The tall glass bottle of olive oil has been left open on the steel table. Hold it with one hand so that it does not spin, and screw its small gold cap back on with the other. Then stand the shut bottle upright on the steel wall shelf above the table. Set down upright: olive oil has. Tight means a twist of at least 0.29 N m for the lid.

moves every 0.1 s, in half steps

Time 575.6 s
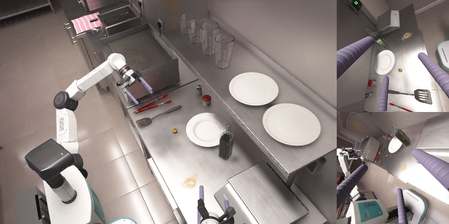C548 R511760364506545589599508489116e440781255 L444760513561554442421531446116e321772526

R497498499 L497498499
hold
R497500499 L497500499
Re499494498 Le499494503
hold
Re499490496 Le496488501
Re499488496 Le494486502
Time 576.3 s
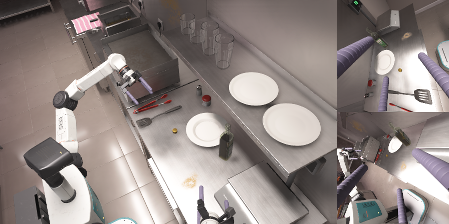C548 R511760364506545589599508489116e440780254 L444761513561554442422531446116e320771526

Re498484494 Le494482502
Re498486494 Le494484502
Re496484495 Le494482502
R497500499e496482495 L497500499e494482502
Re496482495 Le494482502
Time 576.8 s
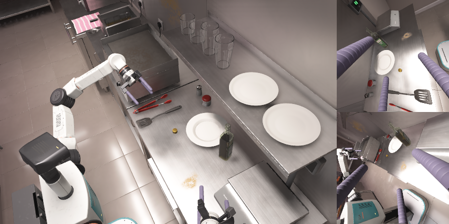C548 R511760365506545589599507489116e439776253 L444761513561554442422531446116e318766527

Re498484494 Le494480502
Re496480495 Le494478502
Re496480495 Le494478502
Re496480495 Le494478502
Re496476495 Le494474502
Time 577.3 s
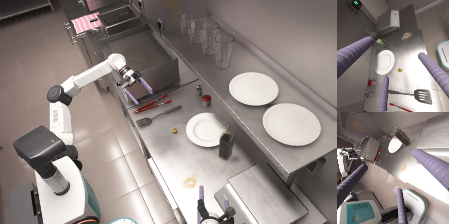C548 R511760364506545589599508489116e437771251 L444761513561554442422531446116e316761528

Re494474496 Le494472500
R497498499e494474496 Le494472500
Re494474496 Le494472500
Re494472496 L497498499e494472500
R497498499e494472496 Le496470500
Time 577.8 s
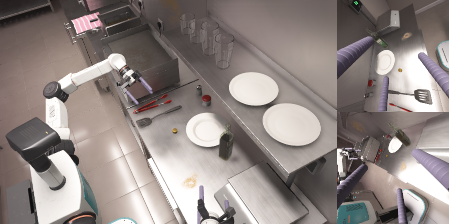C548 R511760364506545589599507489116e435765249 L444761513561554442422531446116e313754528

Re495474498 L497498499e496472500
Re497478499 Le498478501
Re497482499 Le500482500
R497496499e500486500 Le500484500
Re500488500 L497496499e500488500
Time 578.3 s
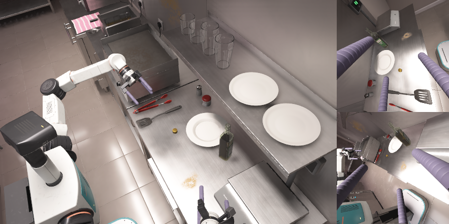C548 R511760364506545589599508489116e434761249 L444761513561554442421531446116e312749528

Le503492501
hold
hold
hold
hold
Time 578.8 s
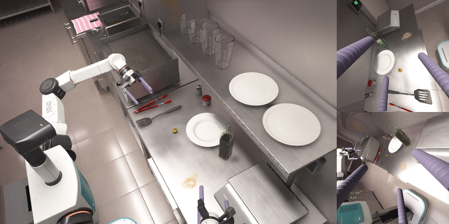C548 R511760364506545589599508489116e434760249 L444761513561554442422531446116e311748528

R499508515500506500500 L504504500497494508500
R503520535500512500500 L511514500492486518497
R507532551498518501500 L518524502487480528500
R508540561498522501500 L520530503485476534495
R509544563500522500500 L521534505486472535500
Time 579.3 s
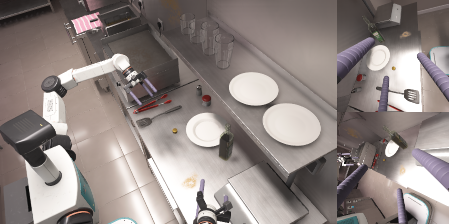C548 R513767375517547587597508477116e436757250 L448766514558560445426510434111e316744528

R508542561499520498500 L520534503486470537497
R506536555499518498500 L522534500486468537500
R506532549499516498500 L522534502488466535497
R506530543502514499500 L522536502488466535500
R504528539502512499500 L520534503489466534500
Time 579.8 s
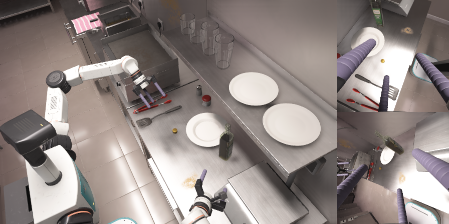C548 R515777390530547583592508462116e442749254 L454776515550573452452478415105e326736529

R506524534501512497500 L520536503489464534500
R505520530501510497500e525458527 L520536501491462533495
R502518527499508498500e523458526 L518536502492460531500
R502514523499506498500 L519534504492460531497
R503514520501506497500 L519536504492460531500
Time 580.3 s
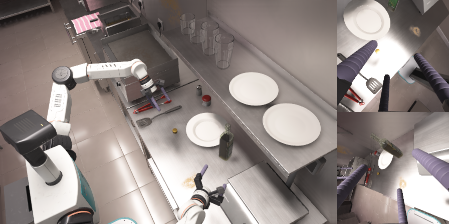C548 R517783399538546580589506455116e448740261 L460787516540583462494461408097e337729527

R503514520501506497500 L518536502494460528497
R501514521502506499500 L518538502495458527500
R501514521502506499500 L516538503495458527500
R502514523501506497500 L513538501497456527500
R503516525501506497500 L514536503499456526495
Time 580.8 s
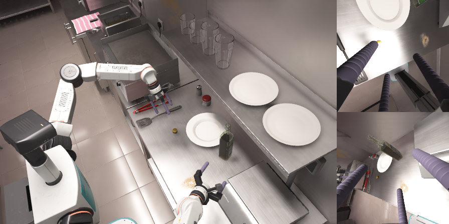C548 R518788405543545579586505450116e454739266 L466798517530591471541461418094e350723524

R504518526501506497500 L514536503498456524500e557478481
R507520529503506497500 L514538503500454522497
R508522533503506497500 L513540501502454523500
R507524536503506497500 L511538502502454523500
R507526540504506494500 L510538503503454520500
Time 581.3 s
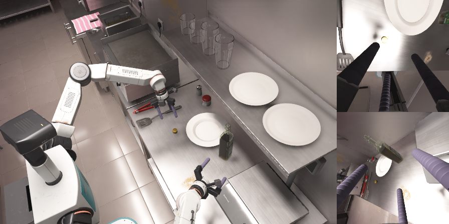C548 R520795415548542577584504445116e462744274 L470809518518597482579475444086e364718519

R509532546506506493500 L508540503505454518495
R511534551506506493500 L508538503506452517500
R512538555507506491500 L507540502506452517497
R515540561509506490500 L505540502508452516500
R516544565509506490500 L503540503510452515500
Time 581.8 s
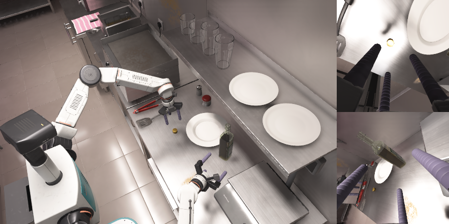C548 R524805430555534576581502441116e472757288 L472821519507600493599492485078e378717512

R517546566510504488500 L503538503509454512500
R517548568512504487500 L503538501508454510495
R517546566513502489500 L500536500505456507500
R517542562511500489500 L499532498503462503497e531514486
R512534549507498491500 L498526501500470500500e522514491
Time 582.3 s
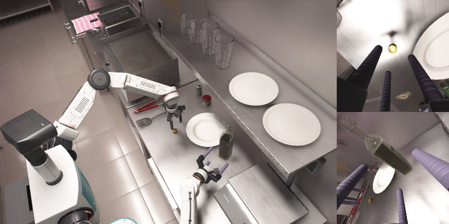C548 R530818448559521578580501439116e477776305 L474832520499600500596501527070e388720507

R508524533504496494500 L497516499499478498500
R504512516 L497506497500488500500
L497500497
hold
hold
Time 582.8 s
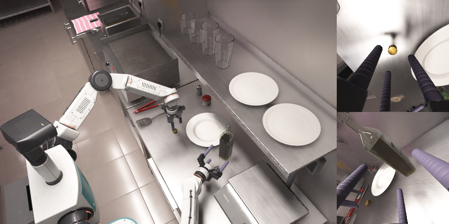C548 R531822453558518579581500441116e477781310 L474834520499600500593501537070e389721507

hold
hold
R499496498 L497496499
R497494497 L495496498
hold
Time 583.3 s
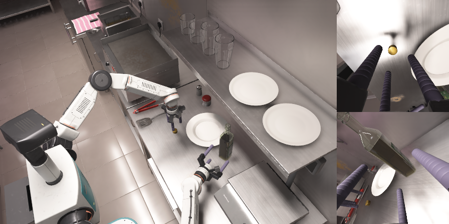C548 R531822453558518579581500441116e477781310 L473834520499600500593501536070e389720507

hold
hold
R505502518502504499500 L499512498502500499496
R512508538502508499500 L497526499501500497491
R521512554500512500500 L498536501
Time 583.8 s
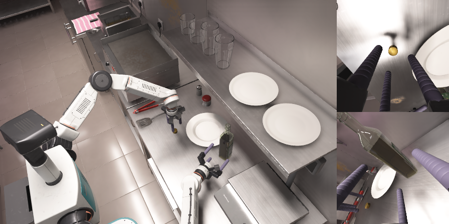C548 R533823457561517578579500439116e477783315 L473837519500600500593500536069e389722507

R530510561500512500500 L499538503500500500487
R539506562500508500500 L497538499500500500500
R545504556 L497534497499500498496
R543500546500502500500 L497528497
R536498533 L499522498502500499495
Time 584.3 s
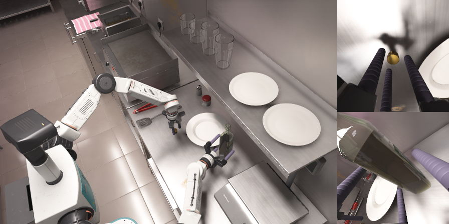C548 R544825473565517574575500434116e478785335 L473847520500600500593500536052e391728508

R526498522 L499516496
R518498513 L497510497500500500500
R508496505 L499504498
hold
hold
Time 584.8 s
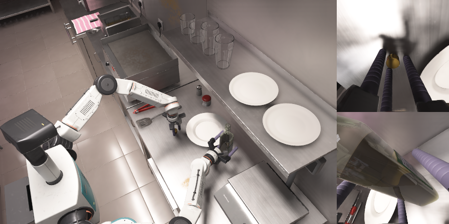C548 R548825477565517574575500434116e478785340 L473851520500600500593500537047e393730508

R499498496500500500460 L497496497500500500460
R499498496500500500460 L497496497500500500460
R499498496500500500460 L497498499500500500460
L499498498502500499460
R497496499500500500460 L499498498502500499490
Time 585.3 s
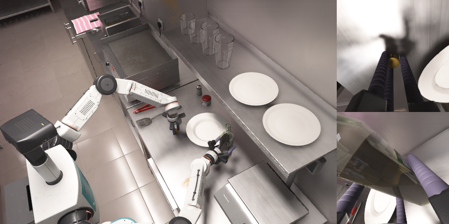C548 R548825477565517574575500434087e478785340 L473850520500600500593500537031e392729508

R497498499500500500490 L499498498500500500490
R497498499502500499490 L497498499500500500490
R497498499502500499490
hold
R499498498 L499498498
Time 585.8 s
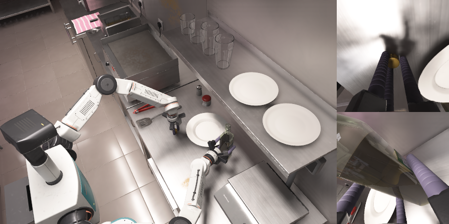C548 R548825477566517574575500434087e478785340 L473850520500600500593499536031e392729508

hold
hold
hold
hold
hold
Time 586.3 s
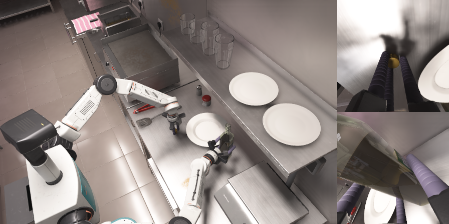C548 R548825477566517574575500434087e478785340 L473850520500600500593499537031e392729508

hold
hold
R497486499 L502472493500494500500
R497474499 L502444489500488500500
R493454498 L501418487500482500500
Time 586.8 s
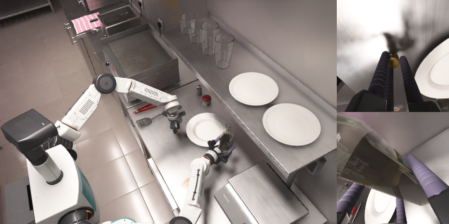C548 R548824477565517574575500433087e478784340 L474845519501600500591499541031e391726508

R482442498500500500500 L498404484500480500500
R458444501 L499392481500478500500e491448478
R438458504 L501392480500476500500e495450474
R424476508 L504390481500474500500e493454475
R418490510 L504392483499474498500e489456476
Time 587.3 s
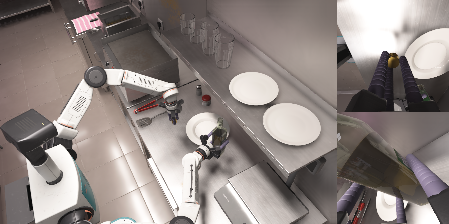C548 R536814478566518573575501433087e480777337 L475817515501600501580498560031e385710503

R413496512 L504392483500476496500
R410494511 L504390481502476493500
R412494510 L506390481501476491500
R412494510e494516519 L506390481500476489500
R414494511e494514524 L507390478498476490500
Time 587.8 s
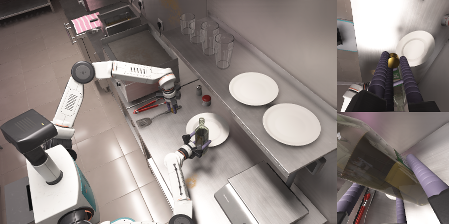C548 R513814481566518573575501433087e479778340 L477787511509600502564493577031e377696497

R422494508 L507392474499476492500
R432494507 L512396465501476491500
R444496504 L516404453500476489500
R458494503 L521420432498476490500e506472455
R471494502 L526442415496476491500e516476451
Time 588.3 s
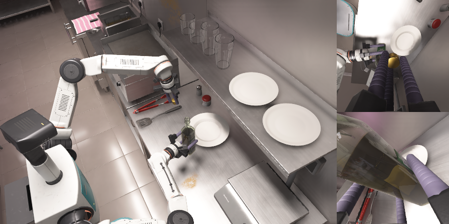C548 R496814484566517573575501433087e479779344 L481761500517598504543489589031e372686487

R485494499 L530472405496478491500
L532498404497478493500
R497496497 L525520420498480494500
L516532440497486497500
R497494499499500498500 L505530464497490497500
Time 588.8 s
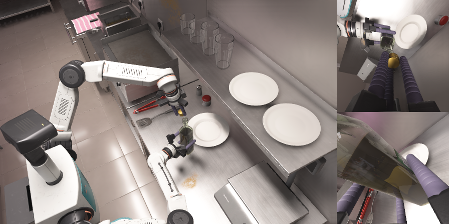C548 R494814484565517574575501433087e478779345 L489761478521598506525489596031e377682477

L500524483497494499500
R496494500 L497510493
hold
hold
L497498497500498500500
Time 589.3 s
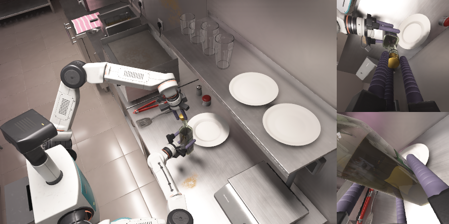C548 R494814484566517574575500433087e478779345 L489765475522597505522490597031e378683476

hold
hold
hold
hold
R497494497
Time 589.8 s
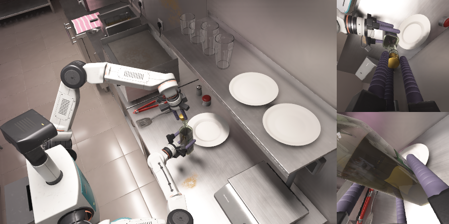C548 R494814484566517573575500433087e478779345 L489765475522598505521490597031e378683476

hold
hold
hold
L499504498
L504510499
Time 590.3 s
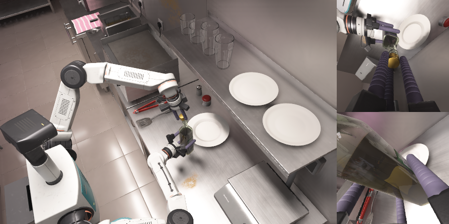C548 R494814484566517574575500433087e478779345 L489765476522598505521490597031e379683476

L506508500
L506502500501500497500
L506500500
L506498500
L504500499
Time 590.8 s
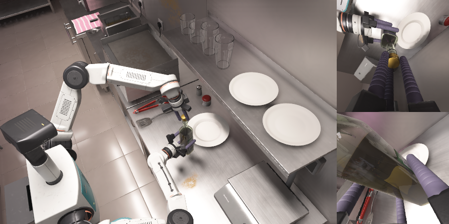C548 R494814484566518573575501433087e478779345 L492767476522597505521490597031e381684476

L502502499499500503500
L500504500498500507500
L499506498496500512500
L497508497496500517500
L495508498497500520500
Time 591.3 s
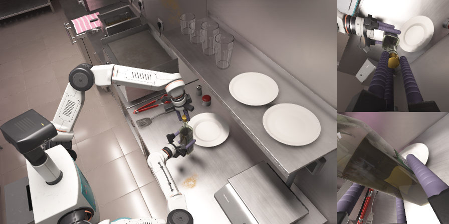C548 R494814484565518573575501433087e478779345 L492769476513599502522495597031e386688476

L495508498496500519500
L494508496497500514500
L492504497499500509500
L492502497500500504500
hold
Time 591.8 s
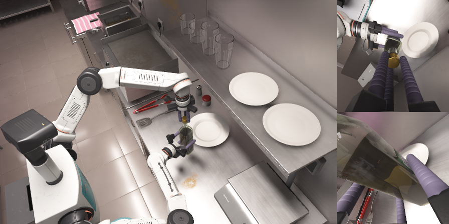C548 R494814484566517574575500433087e478779345 L492771476501600500522499597031e393691474

L495500498
hold
hold
L497500497499528503500
L495500498501556502500
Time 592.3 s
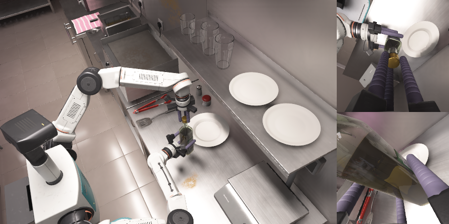C548 R494814484566517573575500433087e478779345 L492771476501600500530500595031e393692474

L495502498501572502500e511528534
L495502498501580502500
R497494499 L496502500499584503500
L496502500501584502500
L495502498500586500500
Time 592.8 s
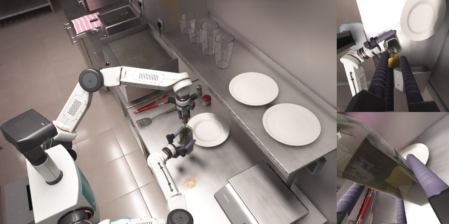C548 R494814484566517573574501433087e478779345 L492771476501600500587500550031e393696481

L495502498500586500500
L495502498503584501500
L497502499503584501500
L497502499500582500500
L496502500500582500500
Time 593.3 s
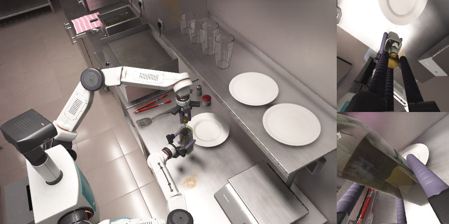C548 R494814484566517573574500433087e478779345 L492771476500600499597500474031e393699485

L496502500502582499500
L497502499502582499500
L497502499502582499500
L497502499502580499500
L497502499501580497500
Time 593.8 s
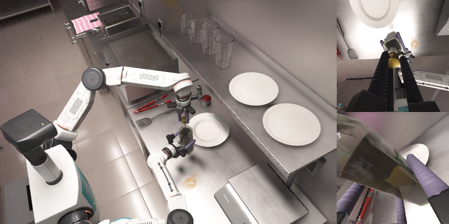C548 R494814484566517574575500433087e478779345 L492771476499600500551500414031e394701487

L497502499499582498500
L497502499499582498500
L497502499501582497500e508508499
L497502497501582497500
L499502496499582498500
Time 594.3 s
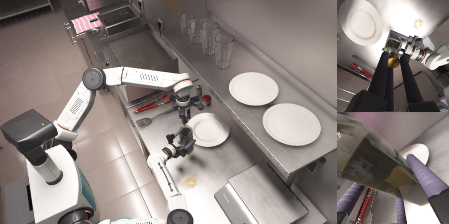C548 R494814484566517573575500433087e478779345 L491771476499600500477500403031e393702488

L499502498499582498500
L499502498499582498500
L497502499499582498500
L497502497499580498500
L497502497499580498500
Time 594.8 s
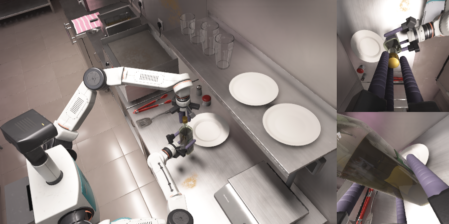C548 R494814484566517573574500433087e478779345 L492771476499600501416500445031e394704489

L497502497500582500500
L497502497498582501500
L499502496497582499500
L497502497499578498500
L497502497500574500500
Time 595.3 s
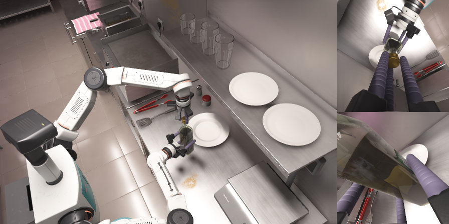C548 R494814484567517573574500432087e478779346 L492771476500600501401500516031e393705491

L497502497500564500500
L497502497500548500500
L497502497500534500500
L497502499500524500500
L497502499500516500500
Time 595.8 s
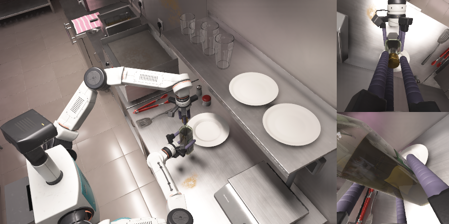C548 R494814484567517572573500432087e478779346 L492772476500600500414500551032e394706492

hold
hold
L497502497500504500528
hold
hold
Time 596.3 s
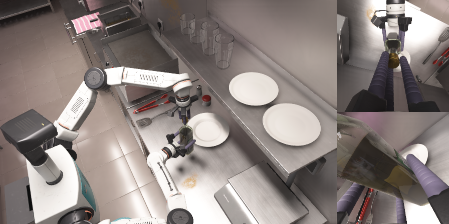C548 R494814484567517572574500432087e478779346 L492772476500600500415500553032e394706492

hold
hold
hold
L495490498
L495468498
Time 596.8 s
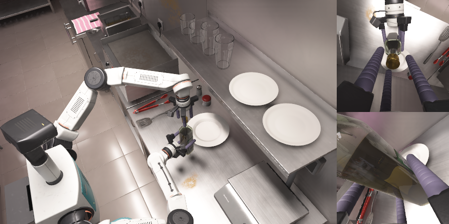C548 R494814484566517574575500433087e478779345 L492772476500600500416500554059e393706492

L492446501502500499507
L481430512501500497500
L467430525502500493514
L455452540504500483500e432474534
R496492500 L449476551507500474507e405468543
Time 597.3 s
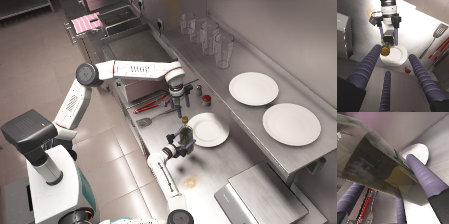C548 R494814484566517574575500433087e478779345 L486757482507600502416505555073e383699495

R496482500 L444488555508500469500e391474546
R497466499 L443488554507500467507e388496553
R499450496 L443488552507500467500
R499438496 L443488554507500467507
R499422498 L445488553507500467500
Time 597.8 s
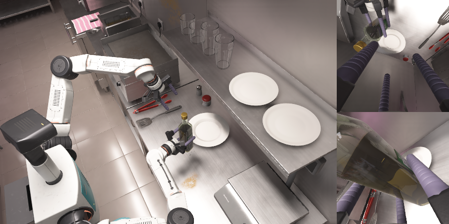C548 R494805484566517573575500433087e480774345 L471754498538592509421527556095e350699510

R499410498 L447488552508500469500
R499406496 L446488550508500471507
R500406496 L447486546506500472500
R501406497 L451486544506500472507
R501404497500498500500 L452488544507500474500
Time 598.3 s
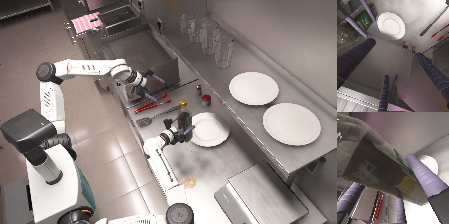C548 R494781484565517574575500433087e481759344 L457751512563577514432545558109e321718521

R501402497499496498500 L455488540506500476507
R502396495e500460489 L465490531505500479500
R502392495502498499500e498458494 L474492521505498485500e473574513
R503390497502498499500 L485494510503498492500e490542508
R503388497501496497500
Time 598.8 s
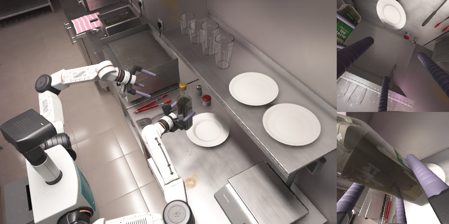C548 R495754484564518575576500435087e481746341 L449750521575564517441553560116e309739526

R503390497 L497496497500500500500
R502392495500498500500
R501390497502496499500
R499388498
R500392496499498498500
